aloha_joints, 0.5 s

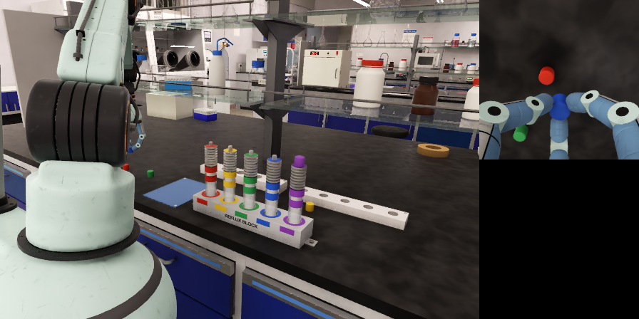R joints -48 44 75 -7 55 53, 386 458 897, 0 1 -100, 100 -2 0, 15, tips 0 -15 146, 14 8 146, -13 8 145. Torso joints 260. Base. Camera -284 -437 1205, 79 53 -31, 56 -83 2
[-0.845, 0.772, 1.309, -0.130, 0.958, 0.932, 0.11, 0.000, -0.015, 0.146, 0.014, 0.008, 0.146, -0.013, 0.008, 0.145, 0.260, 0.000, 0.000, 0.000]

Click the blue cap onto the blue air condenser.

[-0.736, 0.470, 1.669, -0.121, 0.894, 0.826, 0.00, 0.000, -0.002, 0.140, -0.002, -0.003, 0.136, 0.000, 0.000, 0.138, 0.260, 0.000, 0.000, 0.000]
